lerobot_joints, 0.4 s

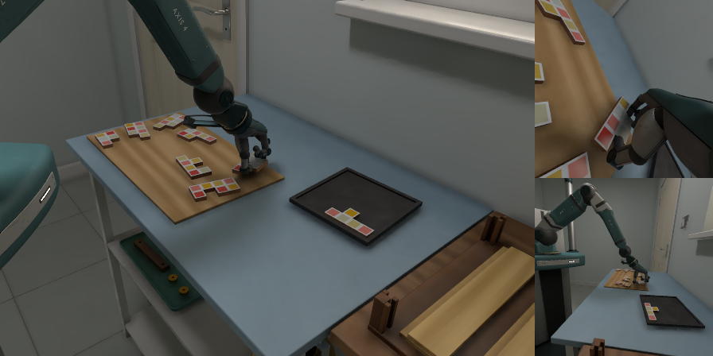R joints -48 43 107 -9 -19, 451 435 24, 19 -9 -98, 45 89 0, 27, tips 17 19 107, 16 78 109, 6 44 70. Torso joints 594. Base. Camera 505 -426 518, -3 86 -52, 100 5 2
{"j1.pos": -47.8, "j2.pos": 43.1, "j3.pos": 107.3, "j4.pos": -9.2, "j5.pos": -19.3, "grip.pos": 28, "thumb_x.pos": 16.6, "thumb_y.pos": 19.1, "thumb_z.pos": 106.9, "index_x.pos": 16.2, "index_y.pos": 77.7, "index_z.pos": 109.2, "middle_x.pos": 6.5, "middle_y.pos": 43.9, "middle_z.pos": 70.1, "t1.pos": 594.3, "forward.pos": 0.0, "left.pos": 0.0, "turn_left.pos": 0.0}

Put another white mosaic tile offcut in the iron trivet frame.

{"j1.pos": -41.2, "j2.pos": 44.5, "j3.pos": 97.5, "j4.pos": -0.6, "j5.pos": -18.3, "grip.pos": 13, "thumb_x.pos": 17.3, "thumb_y.pos": 28.0, "thumb_z.pos": 104.7, "index_x.pos": 17.2, "index_y.pos": 67.9, "index_z.pos": 106.1, "middle_x.pos": 6.5, "middle_y.pos": 44.0, "middle_z.pos": 65.7, "t1.pos": 594.3, "forward.pos": -0.2, "left.pos": 0.0, "turn_left.pos": 0.0}
